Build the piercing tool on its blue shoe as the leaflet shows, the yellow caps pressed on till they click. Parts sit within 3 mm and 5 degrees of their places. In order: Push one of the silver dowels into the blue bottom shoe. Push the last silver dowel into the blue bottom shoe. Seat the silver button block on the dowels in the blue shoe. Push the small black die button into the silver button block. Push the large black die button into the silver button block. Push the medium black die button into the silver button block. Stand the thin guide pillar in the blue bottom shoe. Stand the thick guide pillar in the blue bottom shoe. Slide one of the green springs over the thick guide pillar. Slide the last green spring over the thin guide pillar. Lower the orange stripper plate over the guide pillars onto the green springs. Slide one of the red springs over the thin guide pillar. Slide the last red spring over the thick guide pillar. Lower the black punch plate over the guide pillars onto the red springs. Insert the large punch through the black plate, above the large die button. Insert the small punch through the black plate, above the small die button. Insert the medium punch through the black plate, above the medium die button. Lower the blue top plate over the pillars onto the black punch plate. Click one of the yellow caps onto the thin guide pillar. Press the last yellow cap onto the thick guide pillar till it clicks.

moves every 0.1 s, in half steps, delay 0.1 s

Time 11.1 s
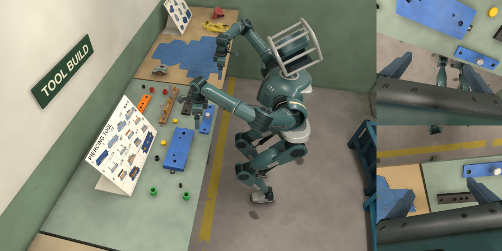C548 R545734573501600500491500400110e584691634 L509728468500600500507500600110e570684425

hold
B502502503
B507507511
B515514523
B522521534
B527527543
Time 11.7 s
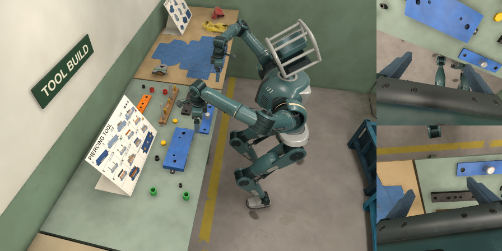C548 R539734565500600499496499400110e577691630 L507728458500600500503500600110e571684421

B530531549
B533534553
B534535555
B534535555
B531532550
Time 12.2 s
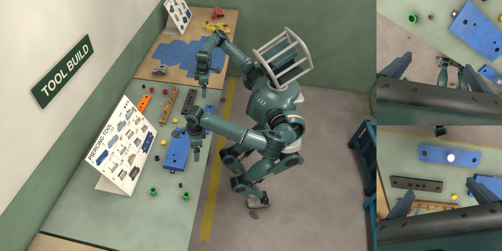C548 R514734527501600500516500401110e541690600 L504728416500600500483500599110e574684393

B527529544
B523524538
B518517529
B511510517
hold
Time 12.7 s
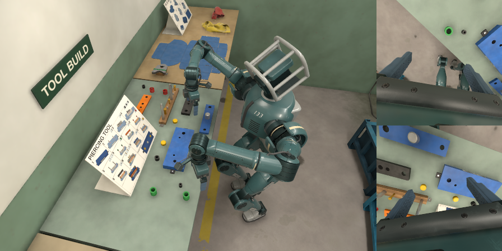C548 R501734496501600500530500405110e515690570 L507728385500600501469499595110e581684371

hold
hold
hold
hold
hold
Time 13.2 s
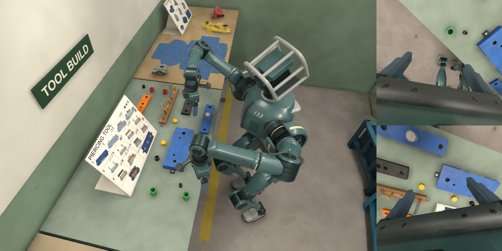C548 R501734496501600500530500405110e514691568 L508728385500600500469500595110e581684370

hold
R494504506500508500460
R489508514501518498460
R478516527500532496460
R468522536500546493460
R460528544500560493460
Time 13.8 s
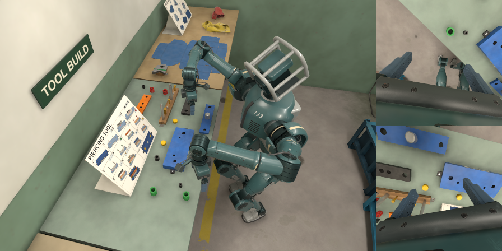C548 R499736499502600500517500401091e514692570 L508728385500600500469500595110e581684369

R458530547500566493460e512518534
R456530550498568492460e514518535
R454530549498566492460e512522534
R454532549497566493500e512524534
R456532548494566494500e515524533
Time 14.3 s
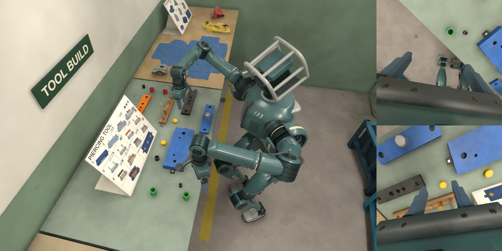C548 R488744512510599495457500410046e517698579 L508728385500600500469500595110e581684369

R454532549494568494500
R453530548494568494500
R453530548493566496500
R453530548492566497500
R451530547491568499500
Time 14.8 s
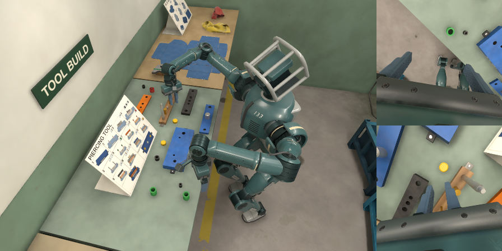C548 R475753525509598484411500454024e521705588 L508728385500600500469500595110e581684369

R451532547491566499500e518516523
R457540541493558500500
R465544532494546501500
R481540519497526501500
R493530507
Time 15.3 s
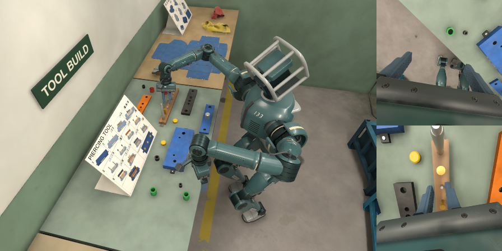C548 R463763537498597474400500509024e525711594 L508728385500600500469500595110e581684369

R499516502
R500506500500500500500
hold
hold
R503504499
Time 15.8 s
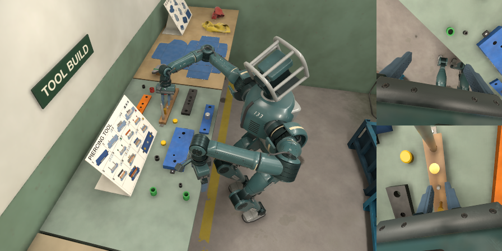C548 R462767538497597474401500513024e525712594 L508728385500600500469500595110e581684369

R504512500
R504522500
R504528500
R503528499
R502522501
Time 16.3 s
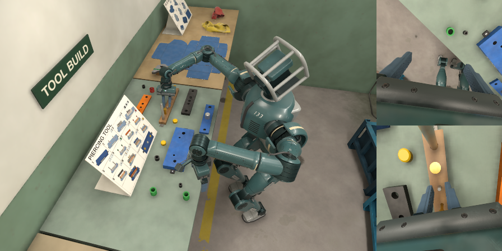C548 R463772538497597474401500513024e526714595 L508728385500600500469500595110e581684369

R500512500
R500508500
hold
hold
R500500500500500500476
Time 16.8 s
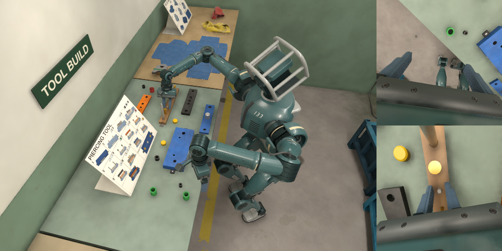C548 R464775538497597474401500513024e525715595 L508728385500600500469500595110e581684369

hold
hold
hold
hold
hold
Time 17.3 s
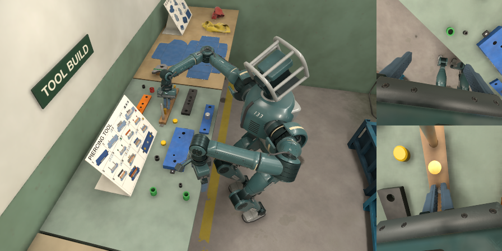C548 R464775538497597474401500513008e525715595 L508728385500600500469500595110e581684369

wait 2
R500488500
R500474500
R500456500
R502446497
R515448472e496474491
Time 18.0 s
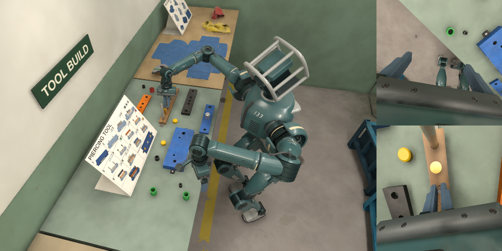C548 R464770538497597474401500513008e526714595 L508728385500600500469500595110e581684369

R530460441
R542478420
R547494411
R549500408
R550500406
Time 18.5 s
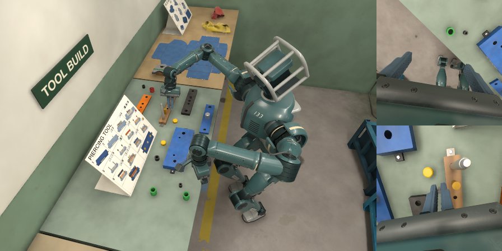C548 R472761522497597475401500513008e523708591 L508728385500600500469500595110e581684369

R546500406498500499500e470474455
R539502404e467468444
R530500401
R522500398
R512500396
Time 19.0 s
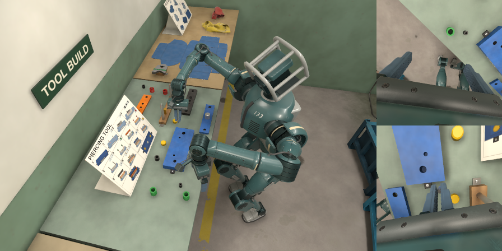C548 R483761496497597475401501513008e514701577 L508728385500600500469500595110e581684369

R503500395
R494500397e472486406
R485498396e478488401
R480500397
R479502399498500499500
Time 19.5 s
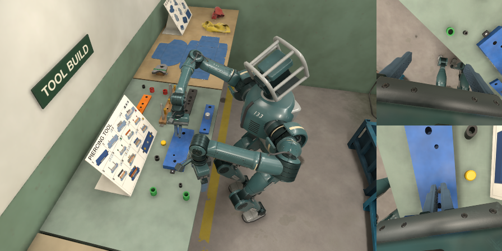C548 R482761467497597475401501513008e505697551 L508728385500600500469500595110e581684369

R480512412
R485522431
R490528463
R494526487
R498516499
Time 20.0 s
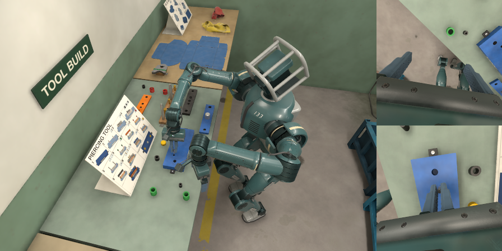C548 R478765446498597475401501513008e502701530 L508728385500600500469500595110e581684369

hold
R499500502
hold
hold
hold
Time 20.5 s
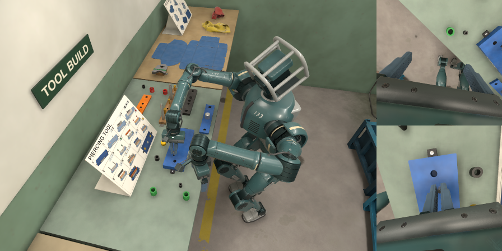C548 R477767446498597474401501513008e502702530 L508728385500600500469500595110e581684369

R496502502
R495506504499502502500
R496510502
R500510500502500501500
R500512500
R500512500
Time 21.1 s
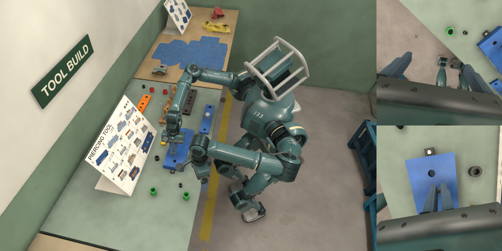C548 R477769447497597474401500514008e502703530 L508728385500600500469500595110e581684369

R499516502
R499520502501500498500
hold
hold
R500510500500500500510
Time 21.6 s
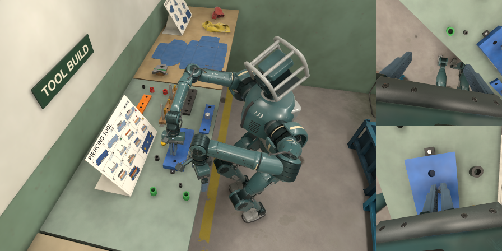C548 R477770447497597474401500514008e502704530 L508728385500600500469500595110e581684369

R500500500500500500509
R500484500
R500470500504500500500
R501480503523500498500
R501494506537500495500
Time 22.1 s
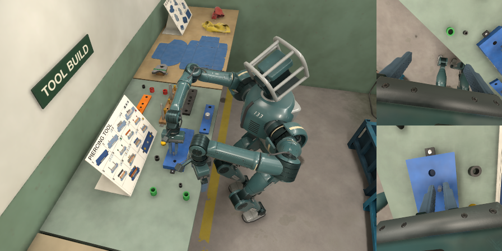C548 R477767447497597476401500514017e502702530 L508728385500600500469500595110e581684369

R503500507534500495500
R501500506525500497483
R501500503
hold
hold
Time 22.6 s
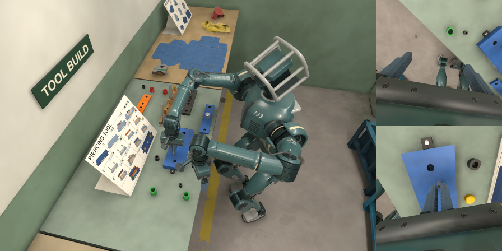C548 R477766448500600500401500514003e505701516 L508728385500600500469500595110e581684369

hold
R500504500
R499512502
R499518502503498499500
R499518502
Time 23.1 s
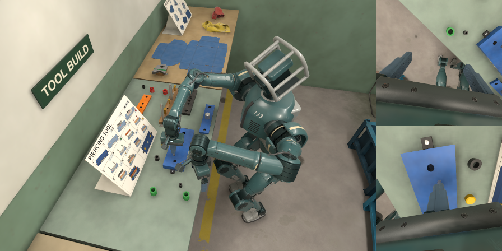C548 R477767448500600500401500514000e505702516 L508728385500600500469500595110e581684369

R499526502
R500534504
R500540504504500498500
R500546504
R500550504e497516493
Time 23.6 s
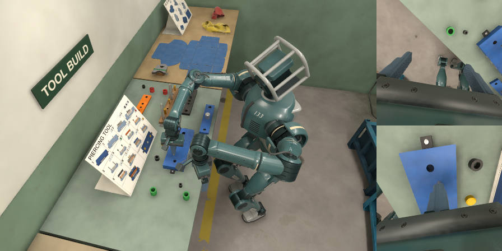C548 R477768448500600500401500514000e505703516 L508728385500600500469500595110e581684369

R498550506
hold
R498548506505500496500
hold
hold
